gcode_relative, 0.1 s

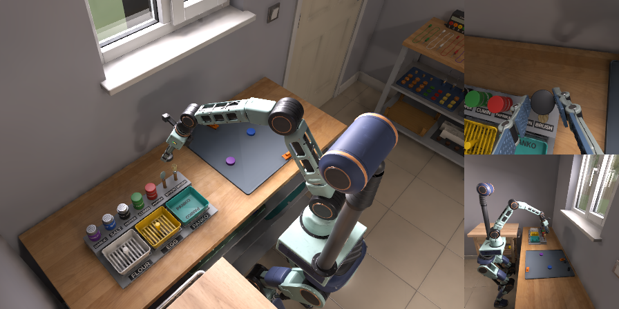R 655 201 199, 40 17 -90, 39 -92 0, 43. Base. Camera -187 792 1364, 42 -50 -76, -74 -67 4

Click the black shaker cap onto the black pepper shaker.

G91 G1 X-1.9 Y22.9 Z3.7 A-0.1 B0.0 C1.5 S34.0
